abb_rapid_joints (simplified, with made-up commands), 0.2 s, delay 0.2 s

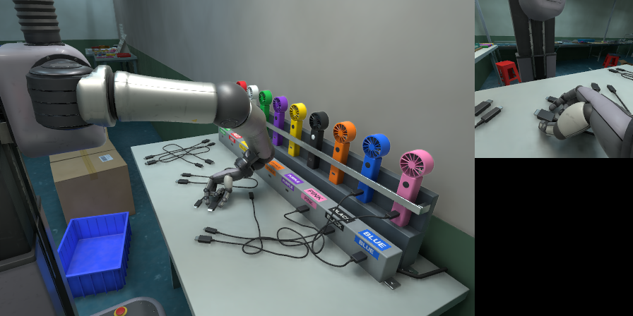R joints 87 17 44 65 148 93 92, 359 -111 813, -55 -48 -68, -66 75 0, 14, tips 13 21 104, 13 58 105, 6 37 62, -8 34 55. Torso joints 777. Base. Camera 80 -724 1269, 45 78 -43, 87 -49 1
MoveAbsJ [87.1,16.5,44.2,65.3,148.0,93.2,92.4], v10, fine, tool0;
g_MoveTo 13.9;
Set_thumb [12.8,20.9,104.2];
Set_index [13.0,58.2,105.2];
Set_middle [5.5,36.5,62.1];
Set_ring [-8.4,33.6,55.2];
Set_torso [777.5];
Set_base [0.0,0.0,0.0];

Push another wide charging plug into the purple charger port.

MoveAbsJ [86.1,16.1,44.1,64.1,147.8,93.2,91.9], v30, fine, tool0;
g_MoveTo 6.6;
Set_thumb [12.9,25.8,104.4];
Set_index [13.1,51.8,105.3];
Set_middle [4.7,37.0,62.0];
Set_ring [-7.9,33.6,55.4];
